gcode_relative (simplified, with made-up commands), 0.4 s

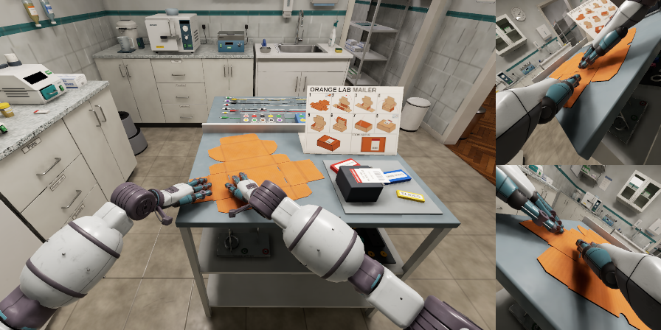R 774 10 812, 20 6 -98, 94 26 21, 36, tips 72 128 91, 37 177 119, 6 191 124. L 744 211 818, 17 -9 -98, -87 44 -19, 34, tips 73 -128 92, 37 -175 123, 6 -189 126. Base. Head 0 38. Camera 201 0 1457, 79 0 -62, 0 -100 0

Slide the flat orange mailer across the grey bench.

T1 G91 G1 X0.3 Y-0.3 Z-4.3 A0.0 B0.0 C0.0 S35.3
T2 G91 G1 X-0.7 Y-0.3 Z-4.2 A0.0 B0.0 C0.0 S33.2
